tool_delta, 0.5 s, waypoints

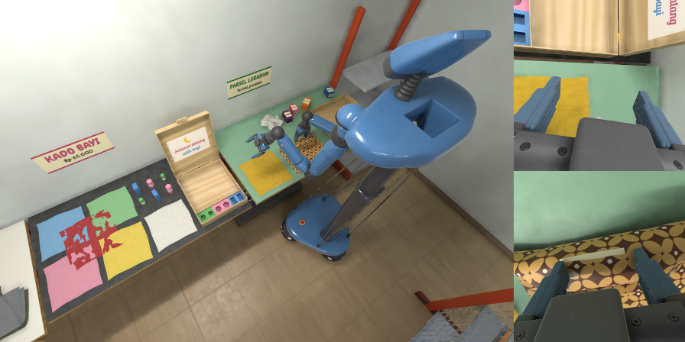R 394 1400 1202, 0 100 0, 84 0 54, 84. L 27 1187 923, -61 79 10, -34 -37 86, 94. Base. Camera 2323, 4 84 54, 100 -5 0

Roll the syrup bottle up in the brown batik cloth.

R482500501 B500500500
